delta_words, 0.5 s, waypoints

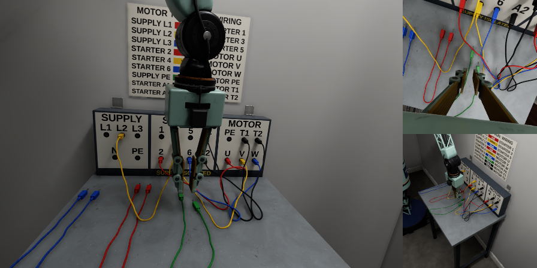R -20 249 471, -3 99 10, 96 0 27, 21. Base. Camera 337, 2 24 97, 100 -7 0

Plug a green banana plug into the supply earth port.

R left 21 down 46 away 43 tipaway 2 ccw 1 B500500500
